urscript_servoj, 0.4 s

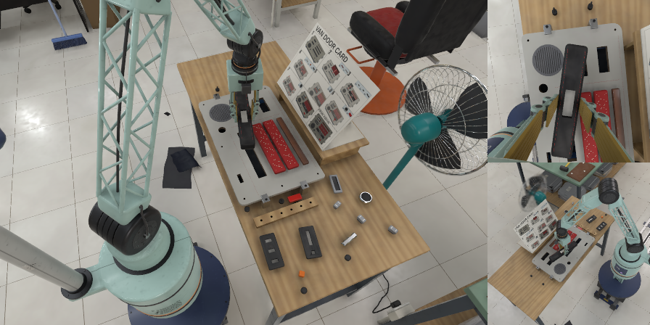R joints 54 22 123 2 34 -41, 386 -483 143, 2 0 -100, -26 -97 0, 55. Torso joints 30. Base. Camera -403 -177 1036, 53 -20 -82, -36 -93 0
servoj([0.9445, 0.3902, 2.1420, 0.0274, 0.5933, -0.7083])
rq_move(175)
set_torso([0.030])
set_base([0.000, 0.000, 0.0000])

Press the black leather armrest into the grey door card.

servoj([1.0732, 0.3425, 2.2677, 0.0088, 0.5306, -1.0462])
rq_move(194)
